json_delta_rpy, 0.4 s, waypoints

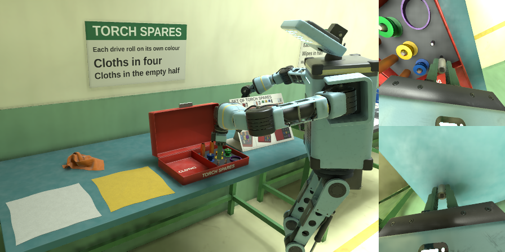R 414 -647 22, 2 0 -100, 82 57 1, 19. L 464 165 71, 1 1 -100, -17 99 1, 18. Base. Camera 290 1472 665, 23 -92 -32, -97 -25 4

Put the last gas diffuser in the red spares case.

{"right": {"position": {"x": -0.1, "y": 0.8, "z": 0.0}, "rotation": {"roll": 0.0, "pitch": -0.1, "yaw": 0.1}, "grip": 0.12}, "left": {"position": {"x": 0.0, "y": 0.0, "z": -6.8}, "rotation": {"roll": -0.4, "pitch": -0.1, "yaw": -0.4}, "grip": 0.12}, "base": {"forward": 0.0, "left": 0.1, "turn_left": 0.0}}
